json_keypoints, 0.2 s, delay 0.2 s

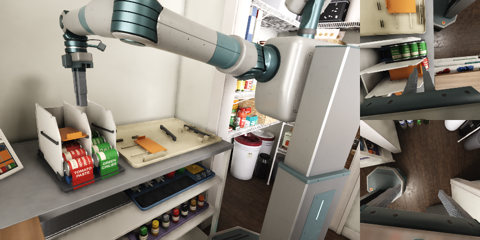R 278 -497 143, 0 0 -100, 0 -100 0, 128. L 251 782 284, -11 -5 -99, -91 -40 12, 16. Base. Camera -527 752 467, 87 -40 -29, -39 -92 10
{"right": {"points": [277.8, -496.6, 263.2, 277.6, -422.7, 143.2, 277.6, -570.7, 143.2]}, "left": {"points": [264.3, 787.7, 403.6, 234.9, 774.8, 286.5, 267.8, 789.3, 282.3]}, "base": [0.0, 0.0, 0.000]}

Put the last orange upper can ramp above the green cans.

{"right": {"points": [278.1, -497.2, 262.8, 278.0, -423.1, 142.9, 278.0, -571.1, 142.7]}, "left": {"points": [339.6, 703.5, 410.8, 309.4, 689.9, 293.4, 349.9, 706.9, 289.3]}, "base": [0.0, -0.1, 0.000]}
